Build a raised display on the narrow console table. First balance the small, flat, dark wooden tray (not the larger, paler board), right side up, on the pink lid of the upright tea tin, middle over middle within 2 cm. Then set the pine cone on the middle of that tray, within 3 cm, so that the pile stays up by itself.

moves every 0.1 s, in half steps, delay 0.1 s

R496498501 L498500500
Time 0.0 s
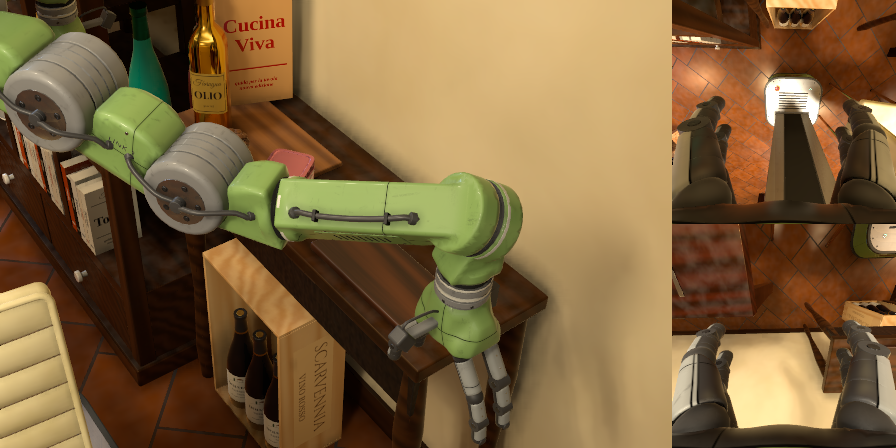C541 R541713423500600500440500580126t518426647i518574647m482574647r482426647e469661449 L401713566500600500560500420126t518574647i518426647m482426647r482574647e329677554

R494502513500490500500
R492510534500474500500
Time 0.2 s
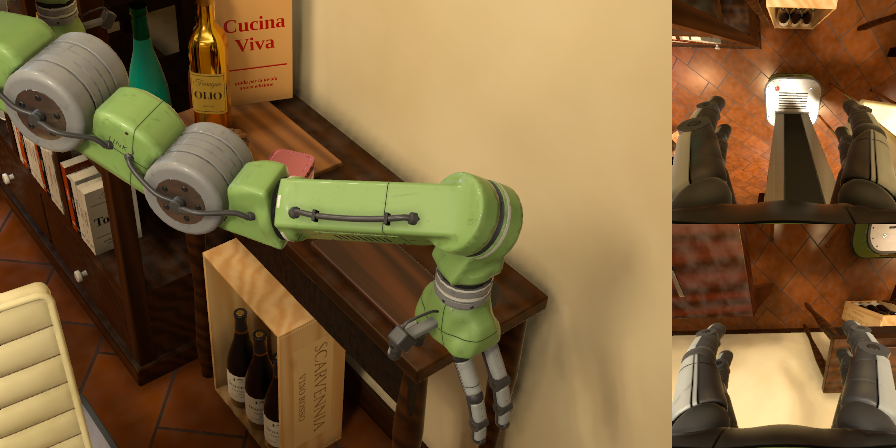C541 R541713423500600500440500580126t518426647i518574647m482574647r482426647e469661449 L401713566500600500560500420126t518574647i518426647m482426647r482574647e329677554

R489522559500464500500 L496498501
R487530580500460500500
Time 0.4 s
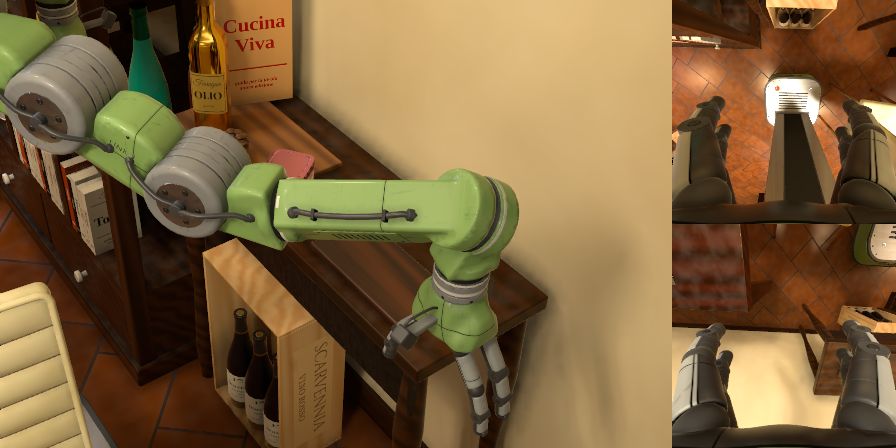C541 R541715427500600500431500573126t518426647i518574647m482574647r482426647e469663451 L401713566500600500560500420126t518574647i518426647m482426647r482574647e330677555

R486534594500460500500
R487536600500460500500
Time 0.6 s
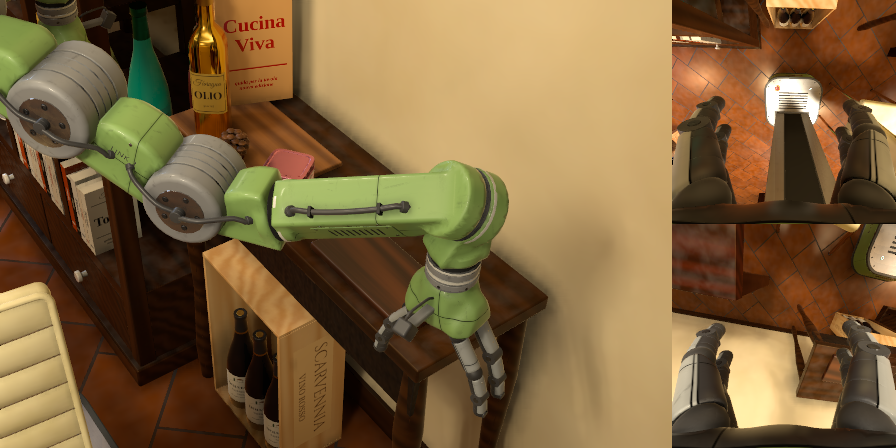C541 R540718436500600500422500562126t518426647i518574647m482574647r482426647e467669455 L401713566500600500560500420126t518574647i518426647m482426647r482574647e329676555

R485538603500460500500
R485538603500460500500
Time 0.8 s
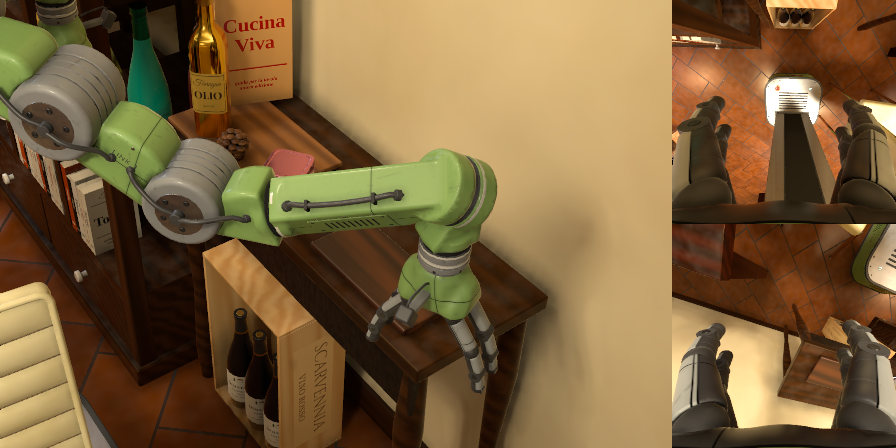C541 R539722446500600500414500550126t518426647i518574647m482574647r482426647e465674461 L401713566500600500560500420126t518574647i518426647m482426647r482574647e329676555

R485538601502460500500
R484538599502460500500
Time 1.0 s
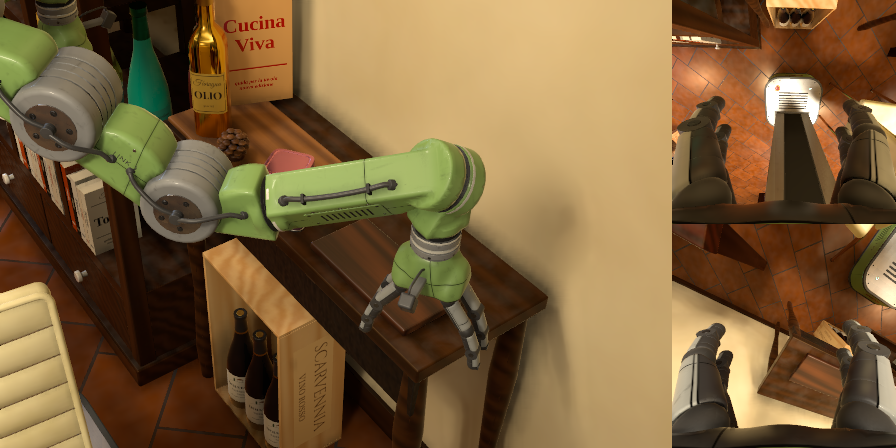C541 R537726457500600499407501537126t518426647i518574647m482574647r482426647e463679466 L401713566500600500560500420126t518574647i518426647m482426647r482574647e329676555

R485538601500460500500
R485538601500460500500
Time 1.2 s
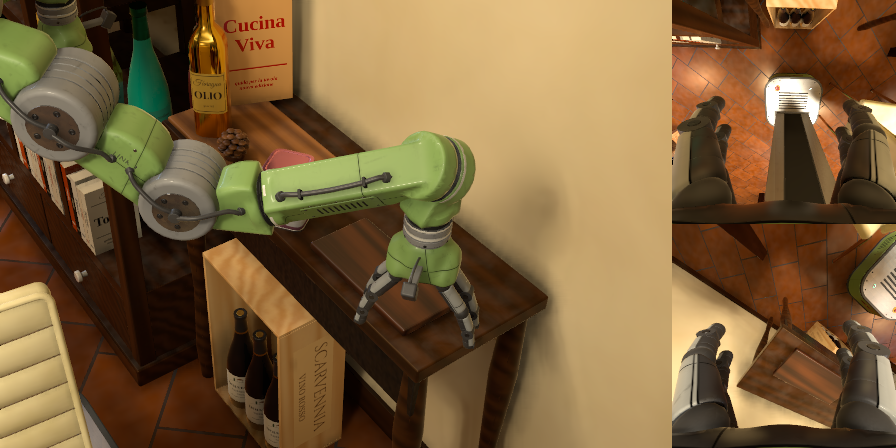C541 R536731467500600500403500523126t518426647i518574647m482574647r482426647e461682471 L401713566500600500560500420126t518574647i518426647m482426647r482574647e329676555

R485536601500460500500
R485538601502460500500
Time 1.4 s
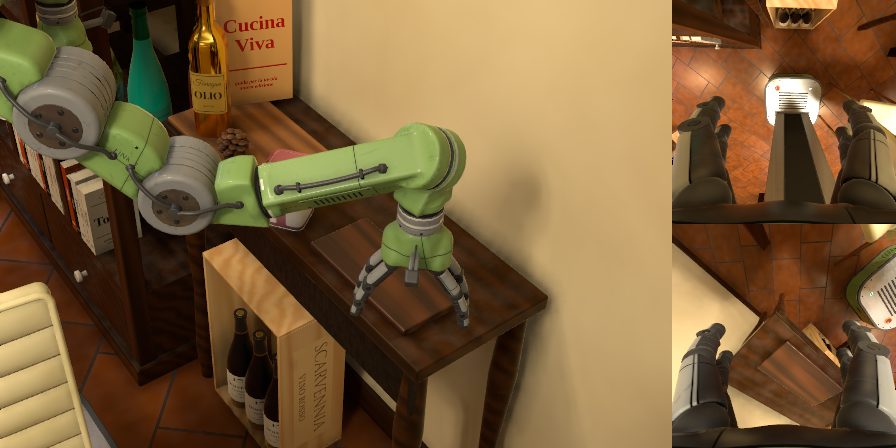C541 R535735477500600500400500509126t518426647i518574647m482574647r482426647e459684476 L401713566500600500560500420126t518574647i518426647m482426647r482574647e329676555

R485538601502460500500
R485538601500460500500
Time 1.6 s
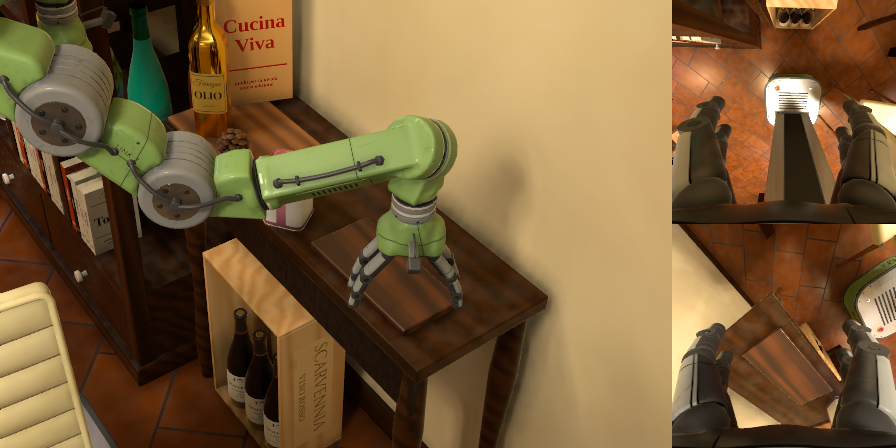C541 R533739488500600500400500495126t518426647i518574647m482574647r482426647e457686481 L401713566500600500560500420126t518574647i518426647m482426647r482574647e329676555

R487536600500462500500
R487536600502462500500
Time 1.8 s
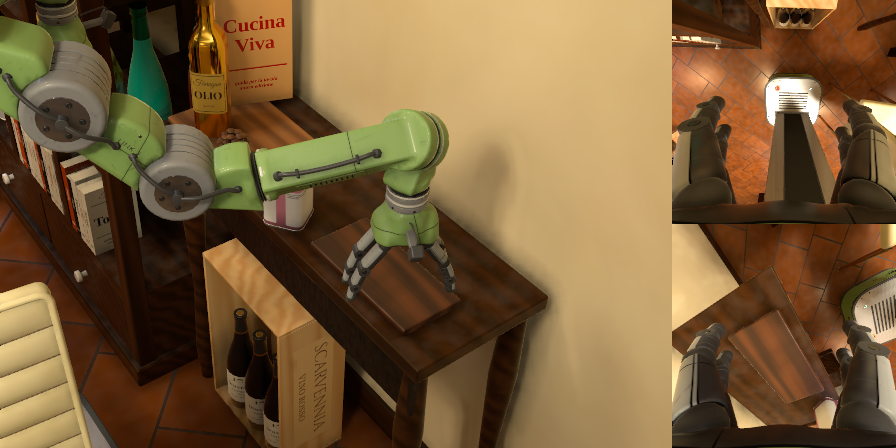C541 R532743498500600499402499480126t518426647i518574647m482574647r482426647e456686485 L401713566500600500560500420126t518574647i518426647m482426647r482574647e329676555

R486536598502460500500
R486536596502460498500
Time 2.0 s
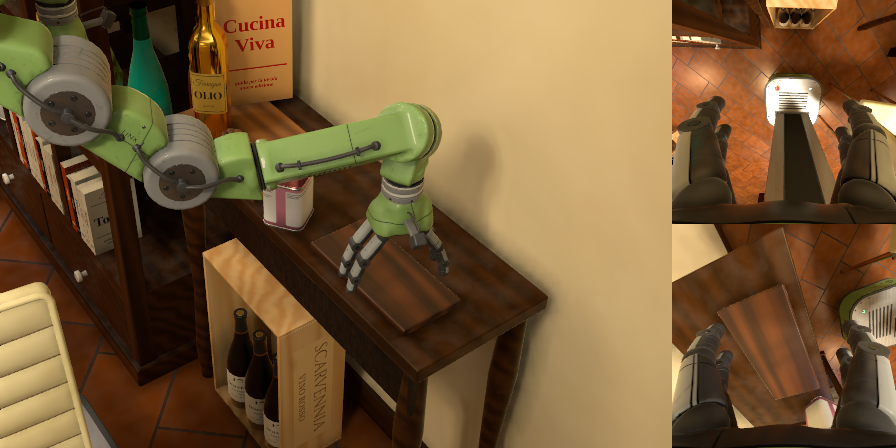C541 R531747509499600500406499467126t518426647i518574647m482574647r482426647e456686490 L401713566500600500560500420126t518574647i518426647m482426647r482574647e329676555

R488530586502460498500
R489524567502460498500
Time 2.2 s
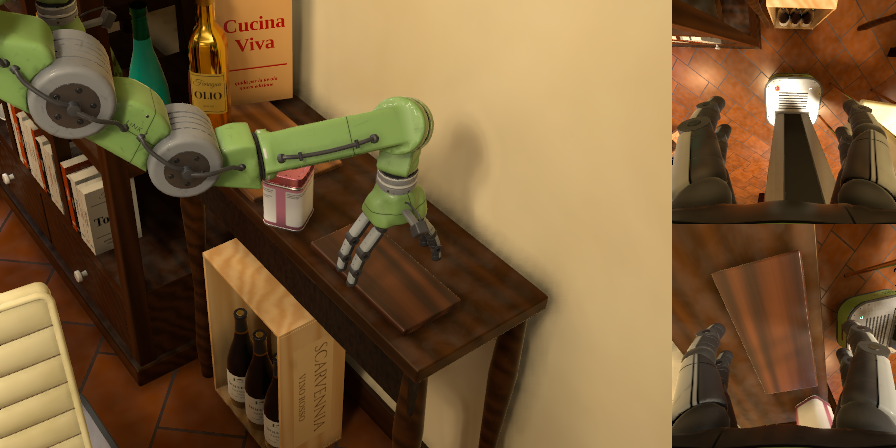C541 R530751518500600500411499454126t518426647i518574647m482574647r482426647e456684494 L401713566500600500560500420126t518574647i518426647m482426647r482574647e329676555

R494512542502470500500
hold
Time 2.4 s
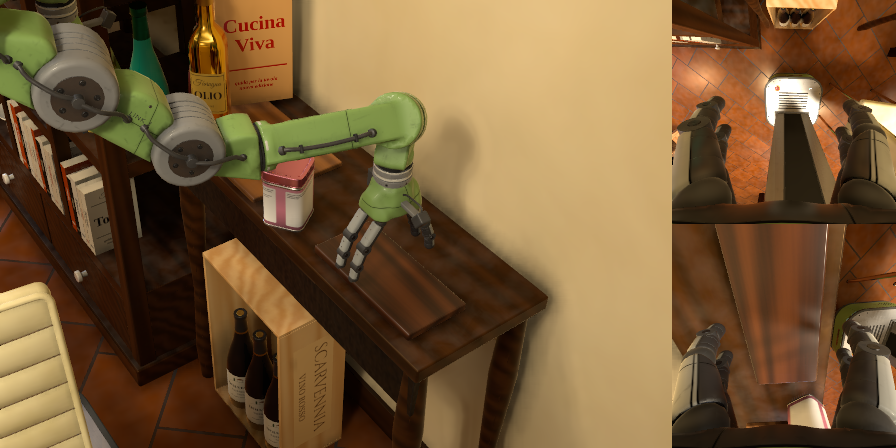C541 R529753524500600500417500444126t518426647i518574647m482574647r482426647e457683498 L401713566500600500560500420126t518574647i518426647m482426647r482574647e329676555

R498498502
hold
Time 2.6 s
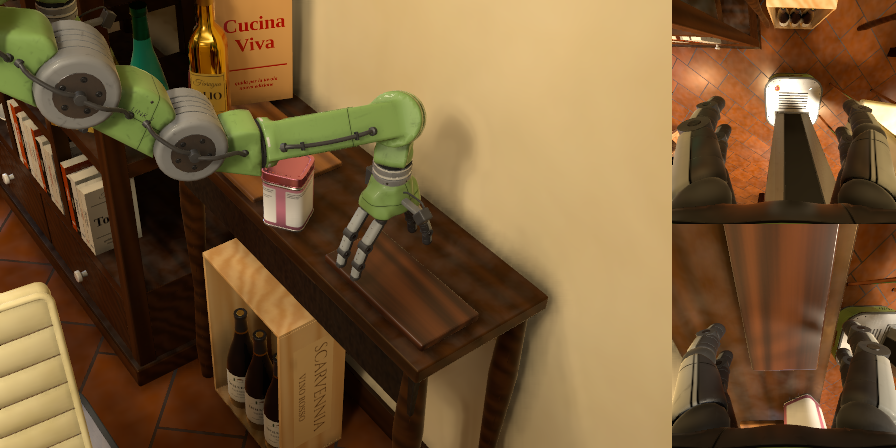C541 R529754526499600500421499439126t518426647i518574647m482574647r482426647e457682499 L401713566500600500560500420126t518574647i518426647m482426647r482574647e329676555

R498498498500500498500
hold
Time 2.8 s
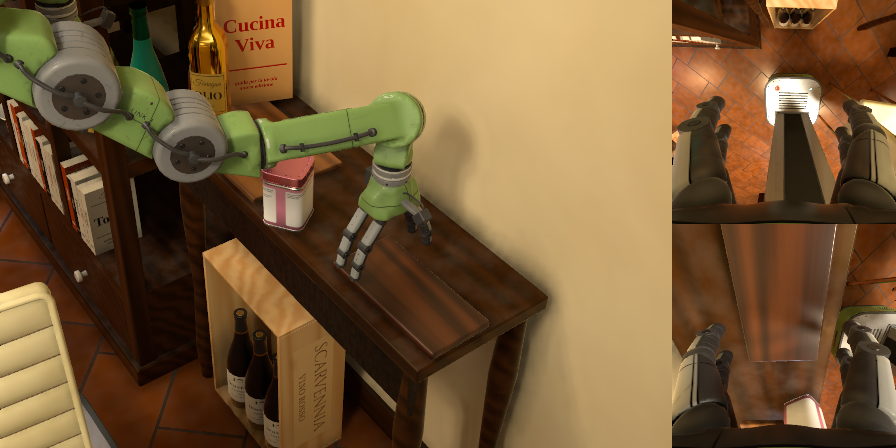C541 R529754526500600500421500439126t518426647i518574647m482574647r482426647e457682499 L401713566500600500560500420126t518574647i518426647m482426647r482574647e329676555

R501498496
R516498479495500497500
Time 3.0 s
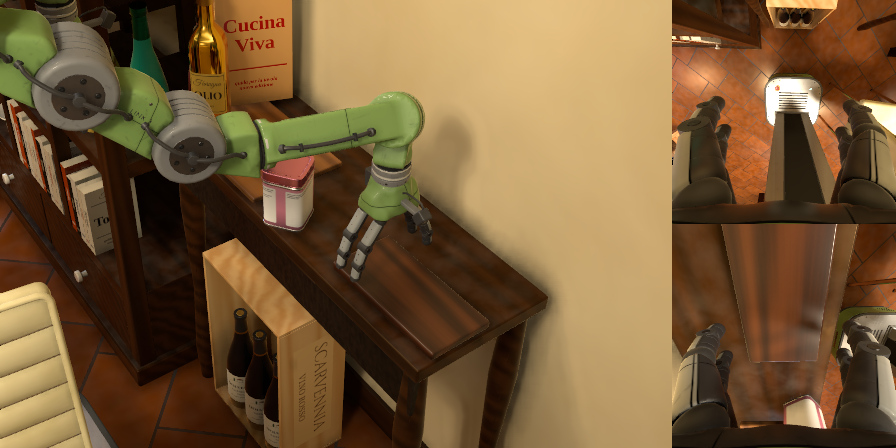C541 R529754526500600500421500439126t518426647i518574647m482574647r482426647e457682499 L401713566500600500560500420126t518574647i518426647m482426647r482574647e329676555

R528504464493500493500
R529526462490500492500
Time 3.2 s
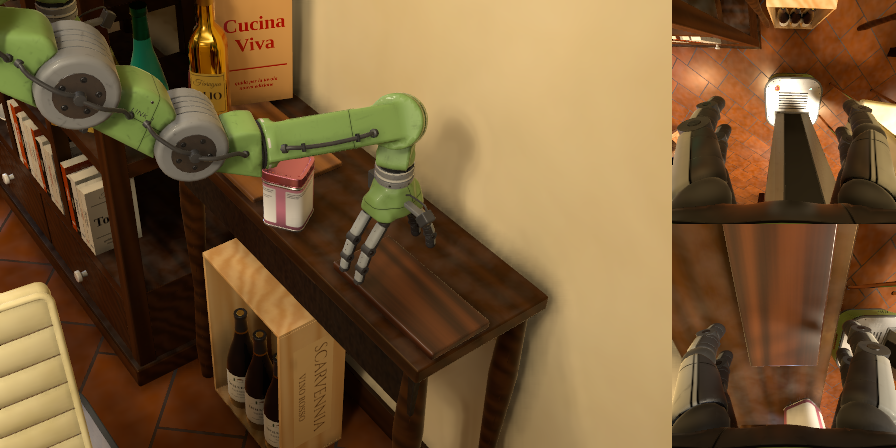C541 R531754523502600498421500439126t518426647i518574647m482574647r482426647e458681499 L401713566500600500560500420126t518574647i518426647m482426647r482574647e329676555

R519548472493500493500
R510546486495500495500
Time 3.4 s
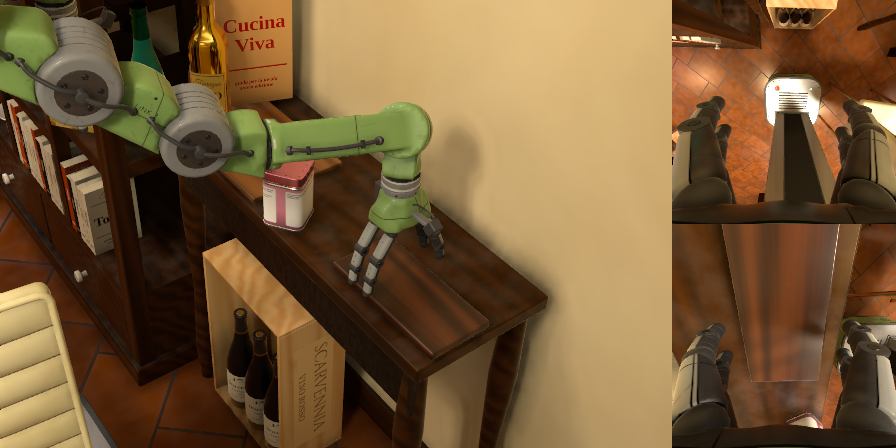C541 R534758519504600495421500439126t518426647i518574647m482574647r482426647e460679498 L401713566500600500560500420126t518574647i518426647m482426647r482574647e329676555

R501534496497500496500t500503500i500497500m500497500r500503500
R498518500t500509500i500491500m500491500r500509500
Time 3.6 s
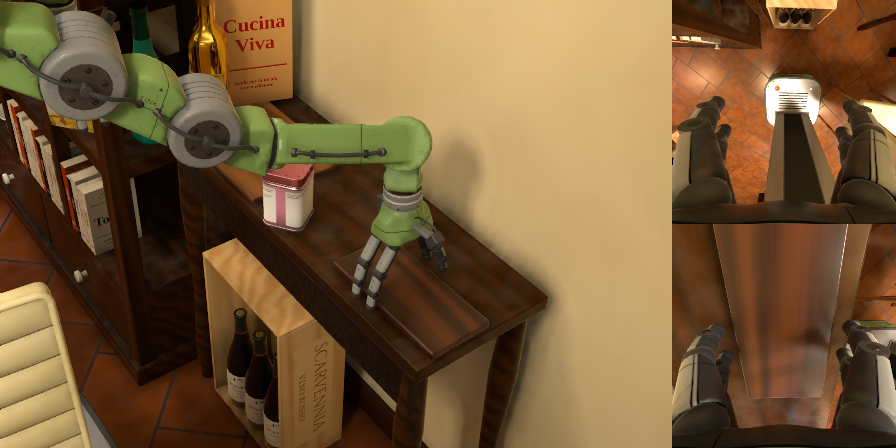C541 R535762518505600493421500439126t518426647i518574647m482574647r482426647e462675499 L401713566500600500560500420126t518574647i518426647m482426647r482574647e329676555

Rt500508502i500494502m500494502r500506502
Rt500515504i500477505m500477505r500523505
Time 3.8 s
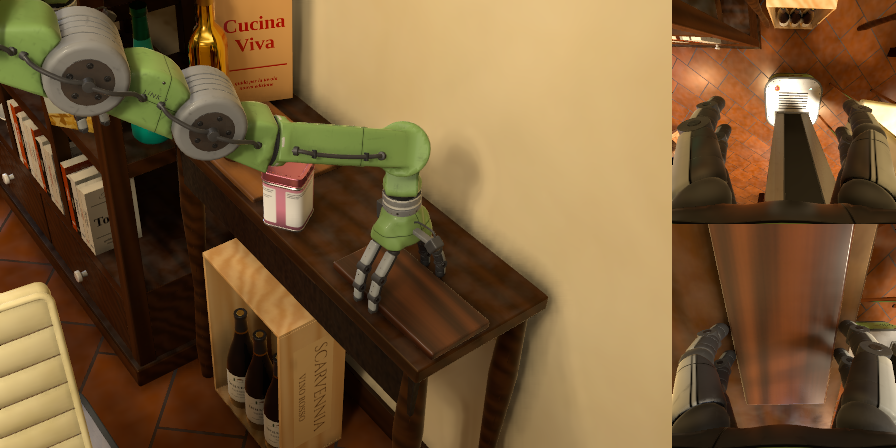C541 R535764518505600493421500439120t518432647i518568647m482568647r482432647e464673499 L401713566500600500560500420126t518574647i518426647m482426647r482574647e329676555

Rt500499501i500497501m500497501r500503501
R496500499t500513502i500475503m500475503r500523503
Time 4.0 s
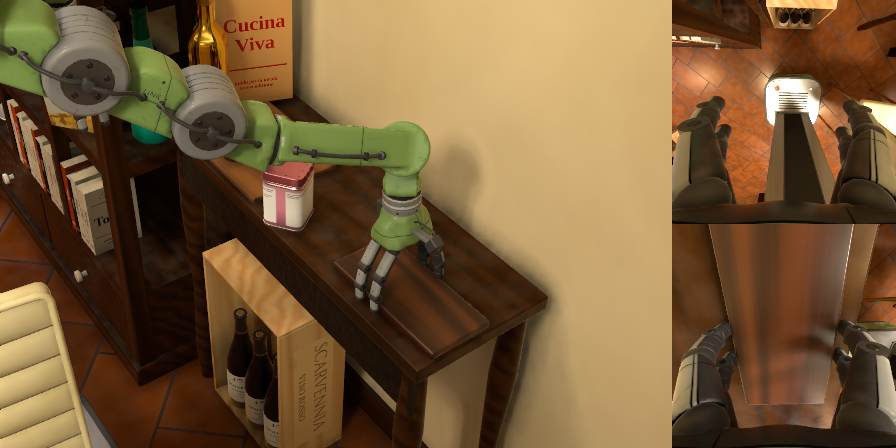C541 R536764518505600493421500439116t518435649i518566648m482566648r482435649e464673499 L401713566500600500560500420126t518574647i518426647m482426647r482574647e329676555

Rt500528502i500455500m500455500r500545500
Rt500538501i500443496m500443496r500558496
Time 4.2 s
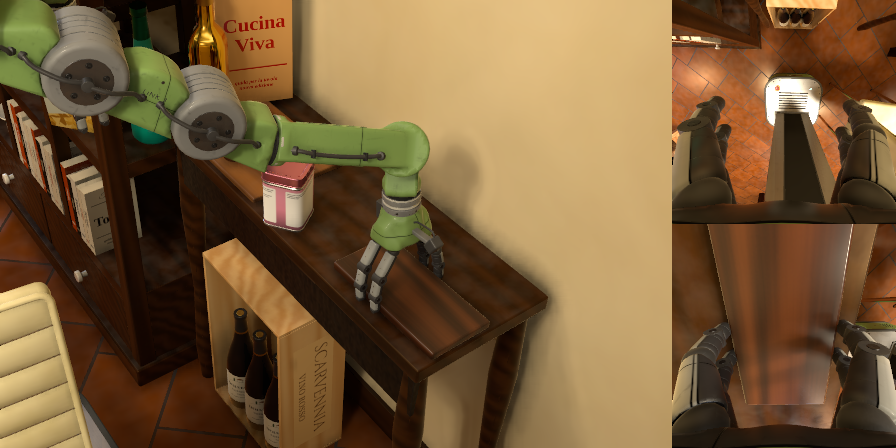C541 R535764518506600493421500439114t518435648i518565648m482565648r482435648e464673499 L401713566500600500560500420126t518574647i518426647m482426647r482574647e329676555

R498494500
R498472500
R498442500
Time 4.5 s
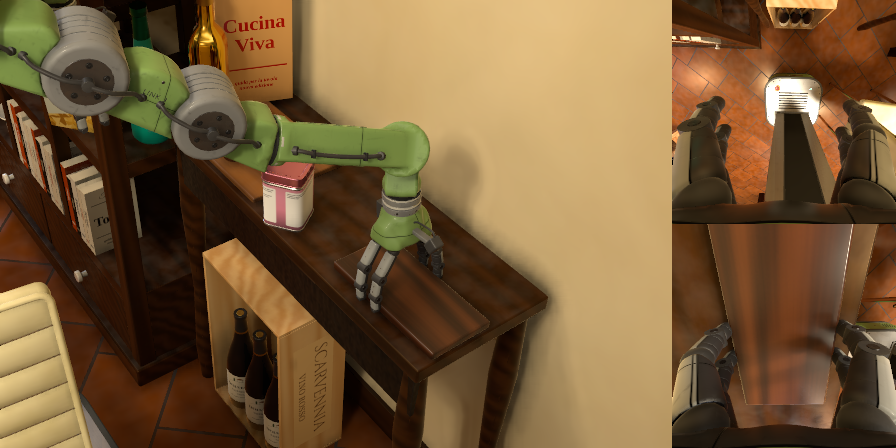C541 R535764518505600493421500439113t518435648i518564648m482564648r482435648e464673499 L401713566500600500560500420126t518574647i518426647m482426647r482574647e329676555

R496410499
R496390499
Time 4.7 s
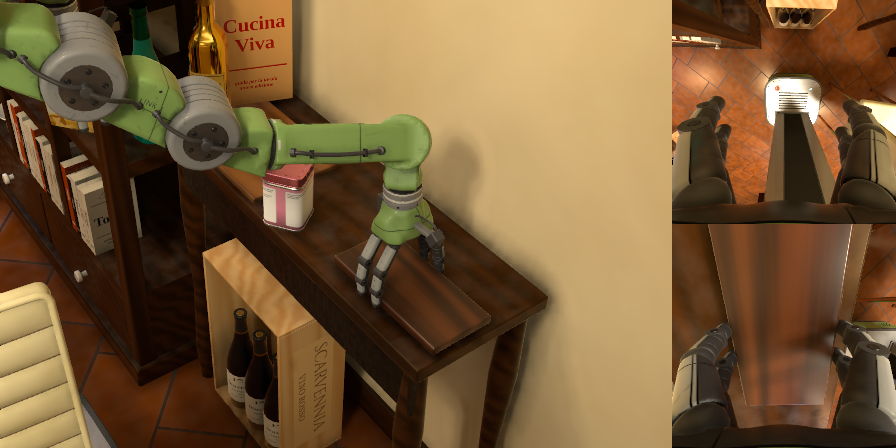C541 R536759518505600493421500439113t518435648i518564648m482564648r482435648e461678498 L401713566500600500560500420126t518574647i518426647m482426647r482574647e329676555

R496382501
R493384505
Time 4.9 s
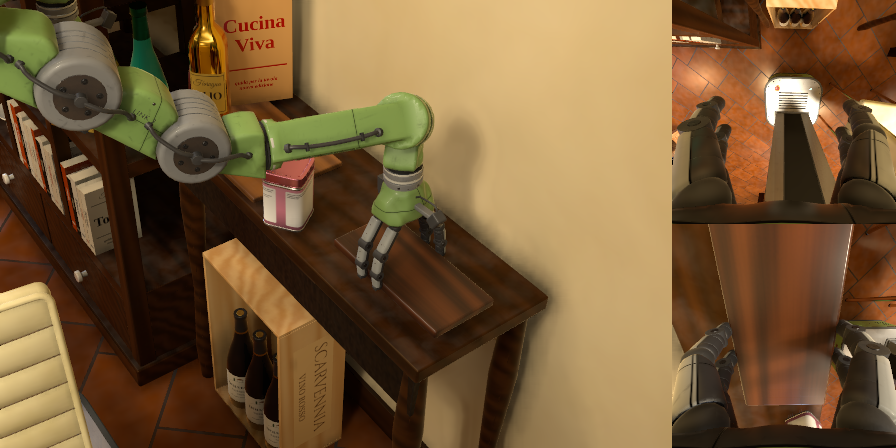C541 R535749518506600493421501439113t518435648i518564648m482564648r482435648e458681497 L401713566500600500560500420126t518574647i518426647m482426647r482574647e329676555

R476398523
R455416543
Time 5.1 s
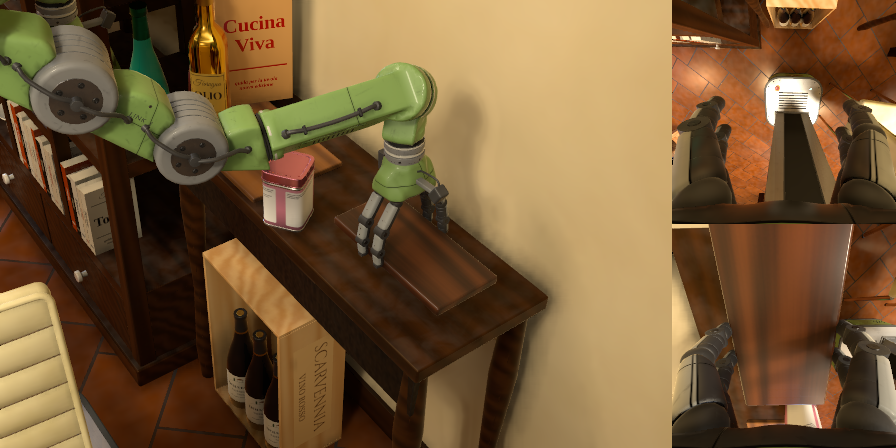C541 R535737518506600494421501439113t518435648i518564648m482564648r482435648e458682498 L401713566500600500560500420126t518574647i518426647m482426647r482574647e329676555

R435448563
R423472576
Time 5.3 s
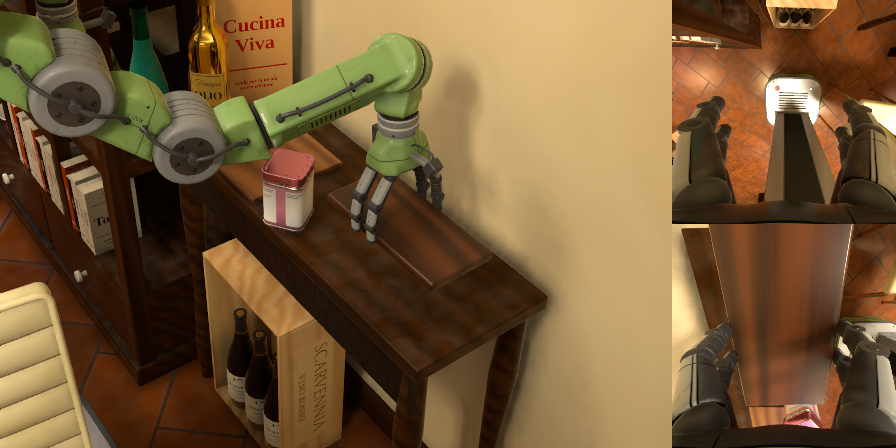C541 R531729522506600494421501439113t518435648i518564648m482564648r482435648e456683499 L401713566500600500560500420126t518574647i518426647m482426647r482574647e329676555

R415490579
R414494582
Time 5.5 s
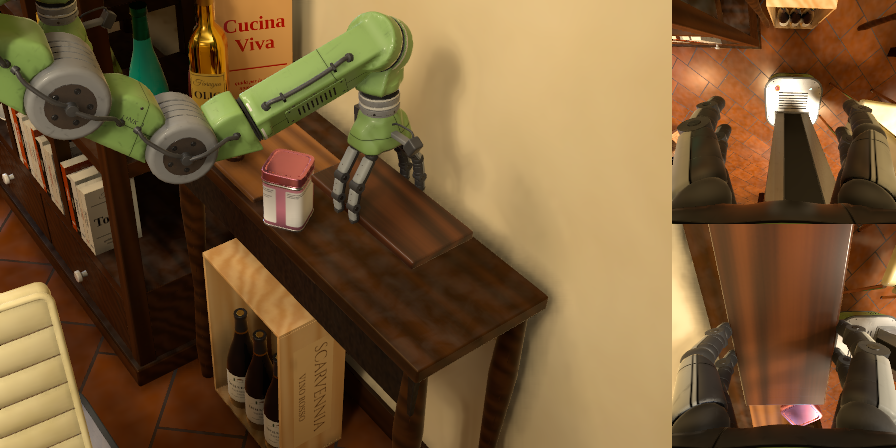C541 R523726530506600493421501439113t518435648i518564648m482564648r482435648e452685503 L401713566500600500560500420126t518574647i518426647m482426647r482574647e329676555

R416496581
R415496579
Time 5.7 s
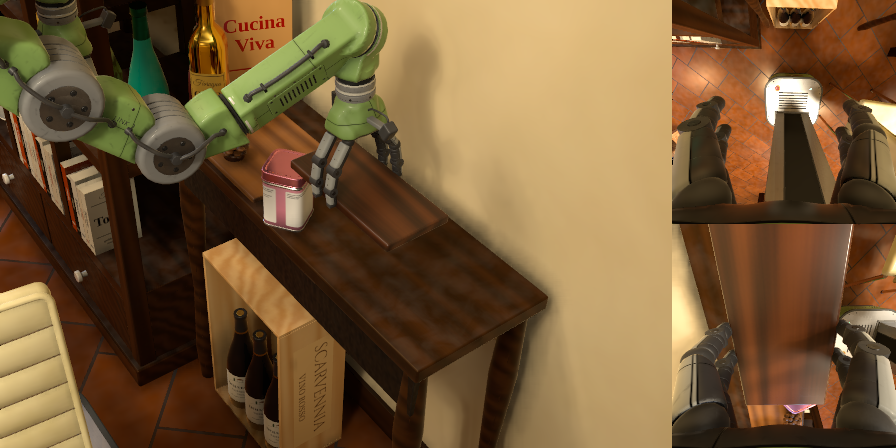C541 R515726538506600493421501439113t518435648i518564648m482564648r482435648e447688506 L401713566500600500560500420126t518574647i518426647m482426647r482574647e329676555

R417498579
R417498579
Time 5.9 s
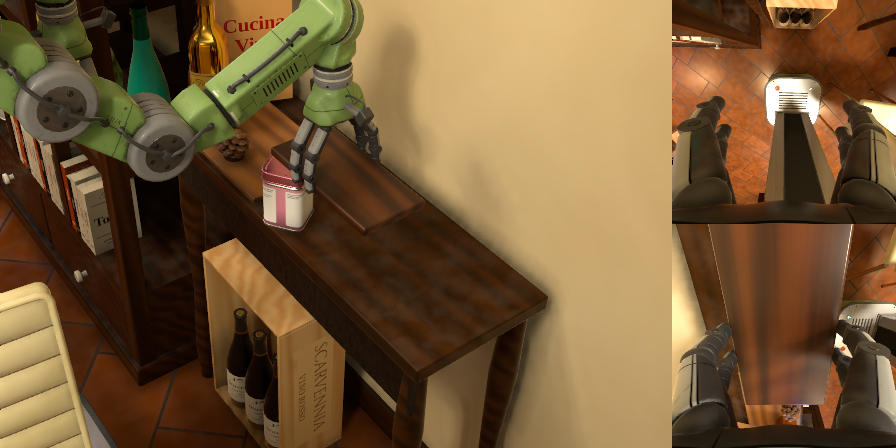C541 R506726546506600493421501439113t518435648i518564648m482564648r482435648e443690509 L401713566500600500560500420126t518574647i518426647m482426647r482574647e329676555

R417500579
R421504574
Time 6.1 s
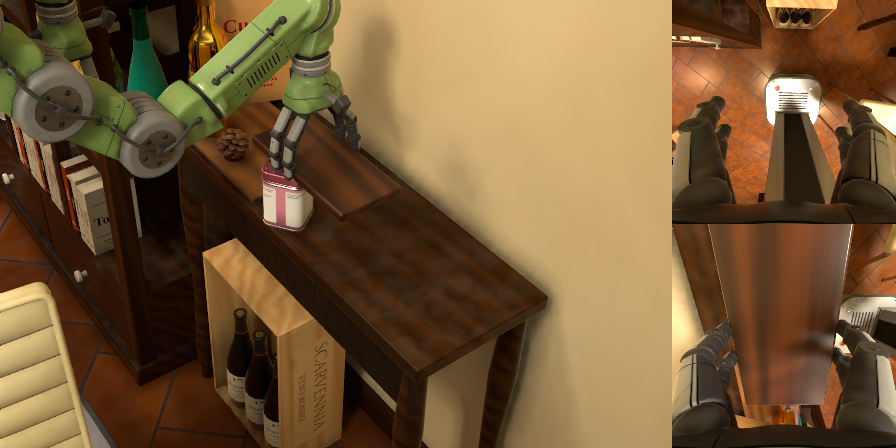C541 R498726554506600493421500439113t518435648i518564648m482564648r482435648e439691512 L401713566500600500560500420126t518574647i518426647m482426647r482574647e329676555

R438516557
R456522537
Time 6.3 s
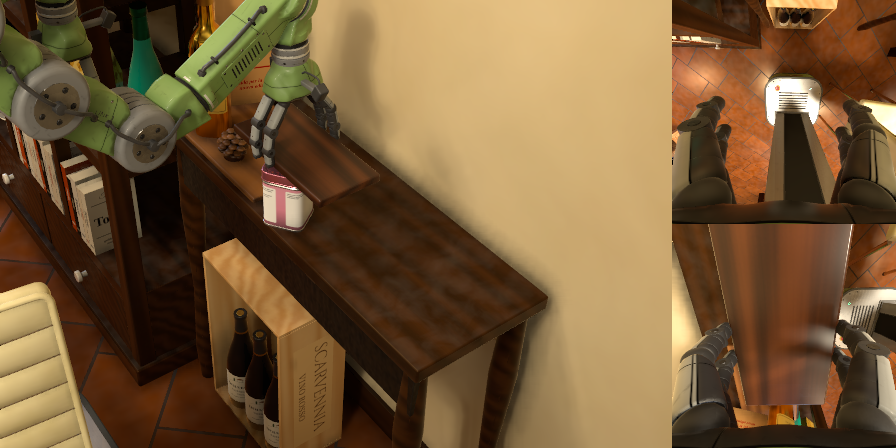C541 R490726562506600493421500439113t518435648i518564648m482564648r482435648e435691515 L401713566500600500560500420126t518574647i518426647m482426647r482574647e329676555

R479514518
hold
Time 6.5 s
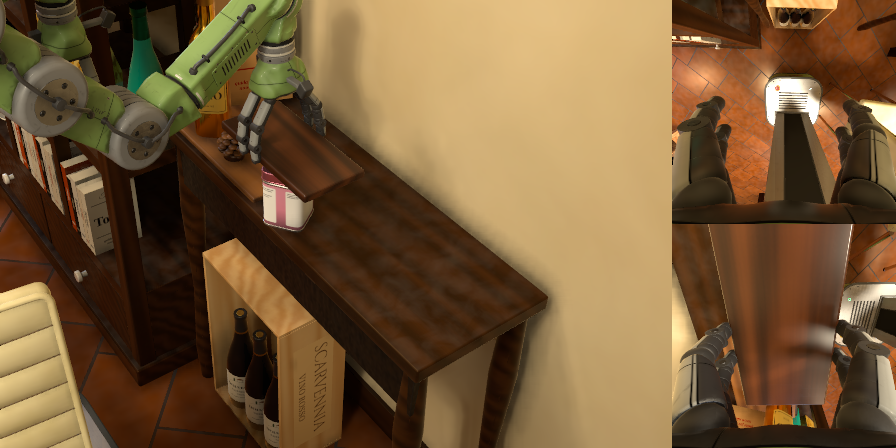C541 R485729566506600493421500439113t518435648i518564648m482564648r482435648e433692517 L401713566500600500560500420126t518574647i518426647m482426647r482574647e329676555

hold
hold
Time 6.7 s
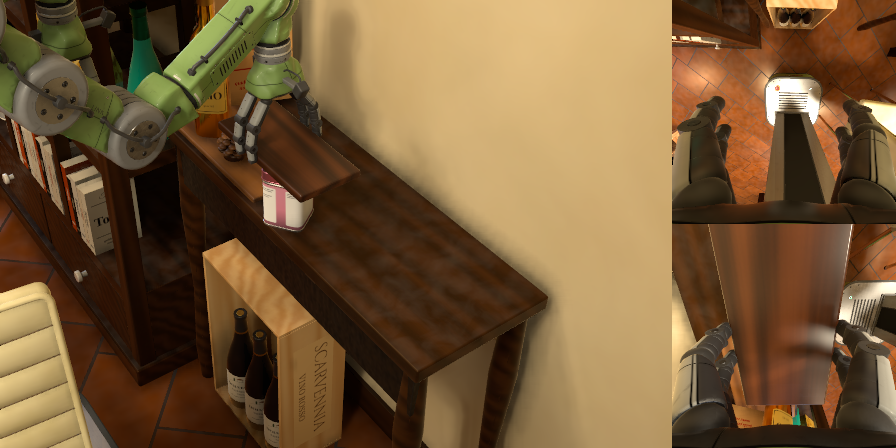C541 R484730567506600493421500439113t518435648i518564648m482564648r482435648e432692517 L401713566500600500560500420126t518574647i518426647m482426647r482574647e329676555

hold
hold
